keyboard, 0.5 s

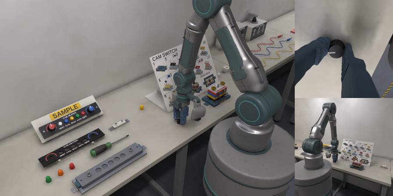R 172 940 1085, 3 100 -5, 56 -6 -83, 29. Base. Camera 956, 0 59 81, 100 0 0

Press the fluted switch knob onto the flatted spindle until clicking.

> d10 r28 w10 e1 x9
